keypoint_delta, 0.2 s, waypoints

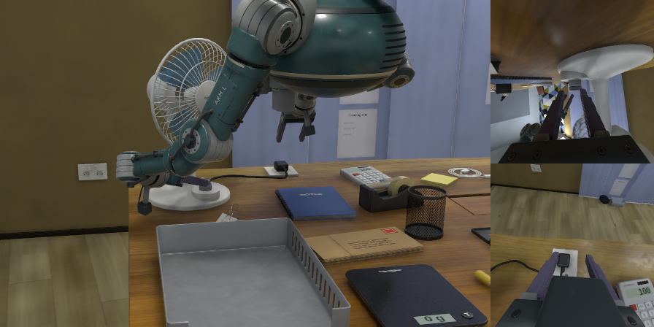R 127 410 1727, -12 73 68, 98 0 18, 54. L -116 448 1438, 52 37 77, -83 0 56, 31. Camera 519, 0 27 96, 100 0 0

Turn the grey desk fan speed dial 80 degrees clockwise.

R500500500 L501500502500501501500501501
